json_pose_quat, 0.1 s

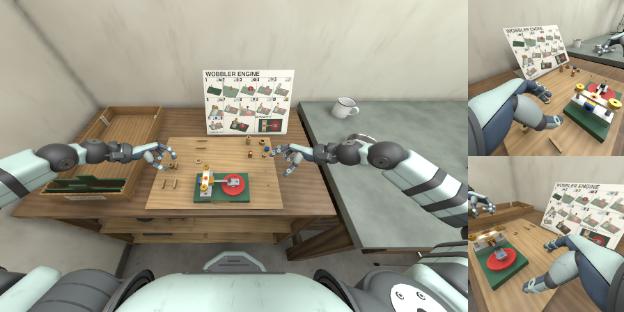R 437 -158 144, -26 68 -69, 93 36 -1, 76, tips 13 -4 104, 20 82 106, 5 86 105, -9 34 55. L 445 232 141, -25 -66 -71, -93 36 -1, 40, tips 13 -14 105, 20 -65 105, 5 -66 105, -8 -34 55. Base. Head 0 53. Camera 128 2 595, 60 0 -80, 0 -100 0
{"right": {"position": [0.437, -0.158, 0.144], "rotation": [0.328, -0.521, -0.756, -0.223], "gripper": 0.076, "thumb": [0.013, -0.004, 0.104], "index": [0.020, 0.082, 0.106], "middle": [0.005, 0.086, 0.105], "ring": [-0.009, 0.034, 0.055]}, "left": {"position": [0.445, 0.232, 0.141], "rotation": [0.315, 0.523, -0.761, 0.220], "gripper": 0.040, "thumb": [0.013, -0.014, 0.105], "index": [0.020, -0.065, 0.105], "middle": [0.005, -0.066, 0.105], "ring": [-0.008, -0.034, 0.055]}, "base": [0.000, 0.000, 0.000], "head": [-0.001, 0.919]}

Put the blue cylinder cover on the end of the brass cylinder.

{"right": {"position": [0.434, -0.201, 0.152], "rotation": [0.325, -0.524, -0.755, -0.223], "gripper": 0.058, "thumb": [0.013, 0.007, 0.104], "index": [0.020, 0.076, 0.105], "middle": [0.005, 0.076, 0.105]}, "left": {"position": [0.461, 0.193, 0.142], "rotation": [0.290, 0.509, -0.785, 0.203], "gripper": 0.026, "thumb": [0.013, -0.022, 0.104], "index": [0.019, -0.062, 0.105], "middle": [0.005, -0.062, 0.105]}}
